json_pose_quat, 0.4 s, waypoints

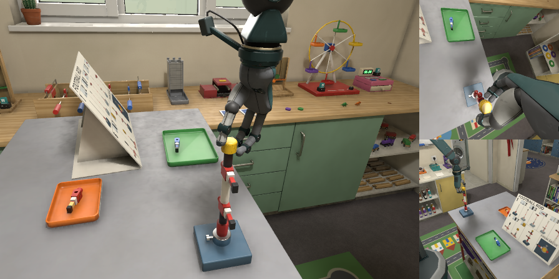R 213 522 1053, -24 55 -80, 32 -73 -60, 37, tips 15 21 124, 24 73 125, 7 73 125. Base. Camera -160 721 1282, 81 -35 -47, -37 -93 4
{"arm": {"position": [0.213, 0.522, 1.053], "rotation": [0.311, -0.927, -0.197, 0.066], "gripper": 0.037, "thumb": [0.015, 0.021, 0.124], "index": [0.024, 0.073, 0.125], "middle": [0.007, 0.073, 0.125]}, "base": [0.000, 0.000, 0.000]}

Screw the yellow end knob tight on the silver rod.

{"arm": {"position": [0.215, 0.524, 1.053], "rotation": [0.257, -0.767, -0.558, 0.187], "gripper": 0.038, "thumb": [0.015, 0.020, 0.124], "index": [0.023, 0.073, 0.125]}}
